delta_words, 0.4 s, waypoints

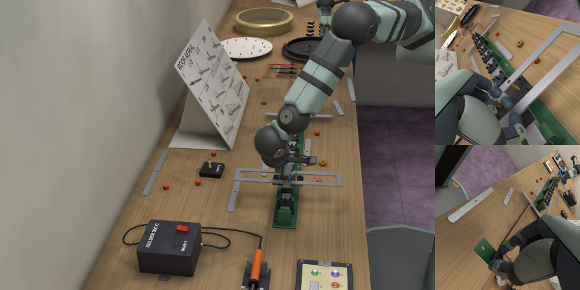R 370 711 1923, 0 100 1, -12 1 -99, 3, tips 13 29 104, 13 51 105, 6 38 53, -9 36 47. L 135 764 1101, 11 99 1, -19 3 -98, 3, tips 15 -27 91, 16 -47 93, 6 -38 53, -9 -36 47. Base. Camera 1638, -2 51 86, 100 5 0

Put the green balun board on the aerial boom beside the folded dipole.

R right 0 close 3t501510497i501490497m500500500r500500500 L down 4 near 1 tipleft 1 close 3t501494498i501506497m500500500r500500500 B500500500
